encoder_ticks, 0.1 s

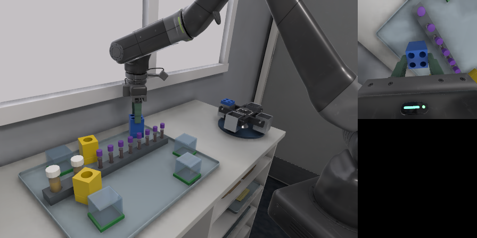R joints -42 54 61 0 65 -42, 569 373 933, 0 0 -100, -99 11 0, 45. Torso joints 484. Base. Camera -130 561 1264, 81 -41 -42, -41 -91 8
1569,2665,2740,2048,2785,1575,45,484,0,0,2048

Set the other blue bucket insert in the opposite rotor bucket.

1580,2615,2749,2048,2829,1558,35,484,0,0,2048
